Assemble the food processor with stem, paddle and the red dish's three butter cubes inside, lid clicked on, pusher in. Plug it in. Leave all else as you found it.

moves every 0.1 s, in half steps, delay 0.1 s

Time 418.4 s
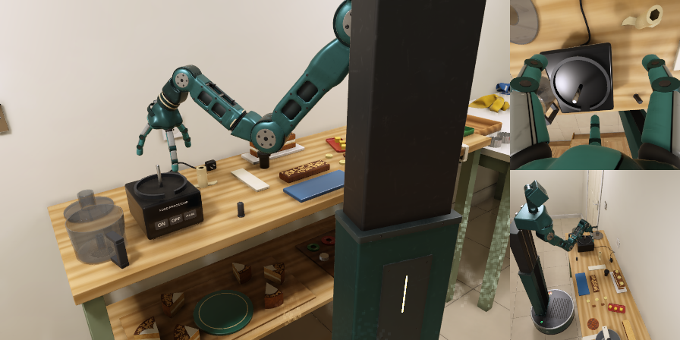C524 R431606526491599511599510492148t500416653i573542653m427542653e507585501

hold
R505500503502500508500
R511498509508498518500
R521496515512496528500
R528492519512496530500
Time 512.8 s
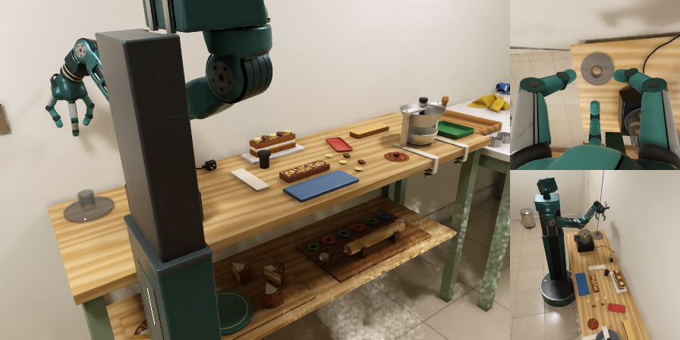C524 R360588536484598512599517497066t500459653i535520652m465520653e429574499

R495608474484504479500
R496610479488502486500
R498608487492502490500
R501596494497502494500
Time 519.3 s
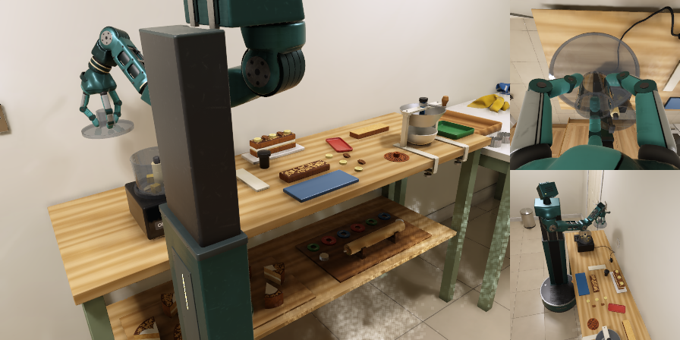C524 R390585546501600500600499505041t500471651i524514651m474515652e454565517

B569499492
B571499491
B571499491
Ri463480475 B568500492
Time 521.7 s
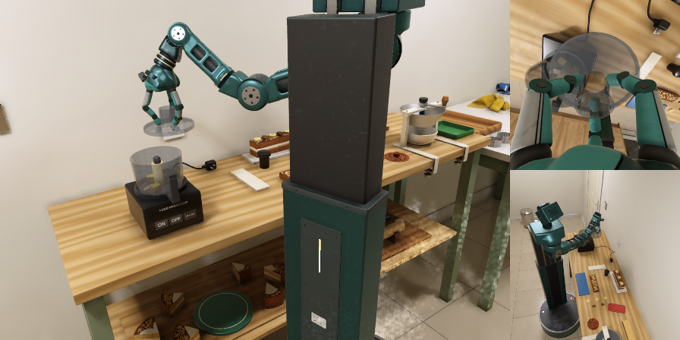C524 R429585535501600500590499543041t500471651i524514651m474515652e496565528

Ri463481475m538477473 B506500555
Ri463481475m539477473 B505500544
Ri463481474 B503500531
R502498504499500502500i462481474m539477472 B502500517
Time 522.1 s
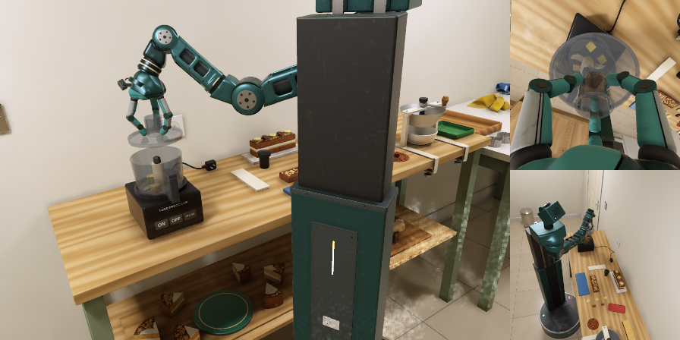C524 R425585517501600500583499555041t500471651i524514651m474515652e493565521

R502498504i462481474m539477472
Ri462481474m539477472
Ri462481474m539477472
Ri462481474m539477472
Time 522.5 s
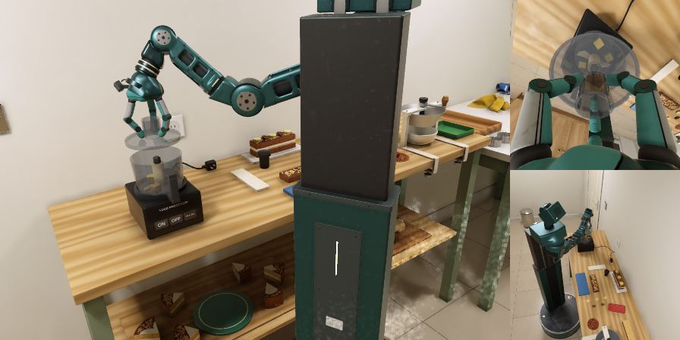C524 R425585514500600500581500558041t500471651i524514651m474515652e493566520

Ri462481474m539477472
Ri462481474m539477472
Ri462481474m539477472
Ri462481474m539477472
Ri462481474m539477472
Ri462481474m539476472
Ri462481474m539476472
R501506498i462481474m539476472
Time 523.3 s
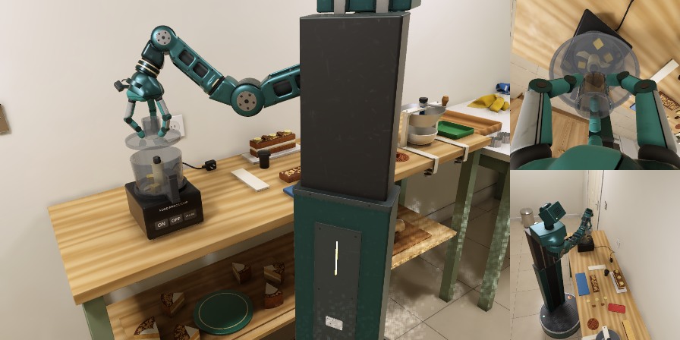C524 R425585514500600500582500558041t500471651i524514651m474515652e493566520

R500512496499500497500i462481475m539476472
R500522496i462481475m539476472
R499526497i462481474m539476472
R500520500i462481474m539476472
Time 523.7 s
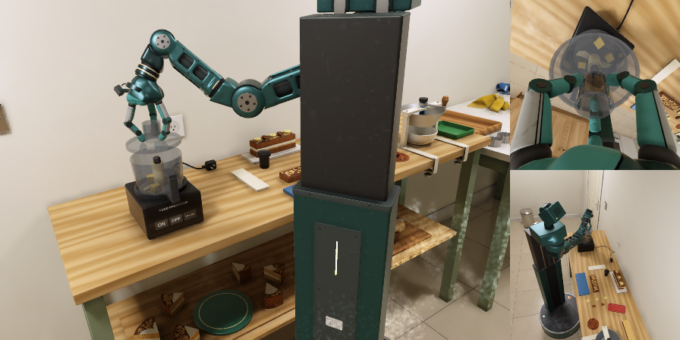C524 R425589513502600499582499558041t500471651i524514651m474515652e494568520

Ri462481475m539476472
Ri462481475m539476472
Ri462481474m539476471
R500502500i462481475m539476472
R500512500i462481475m539476472
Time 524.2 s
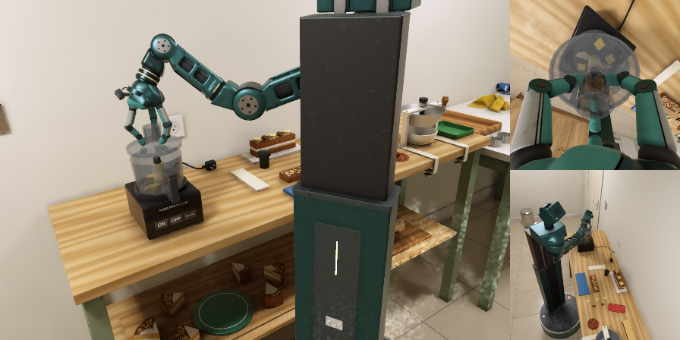C524 R425590513501600499582499558041t500471651i524514651m474515652e494568520

R501524498i462481474m539476472
R501528498i462481474m539476472
R501526498i462481474m539476471
R500526500i462481474m539476471
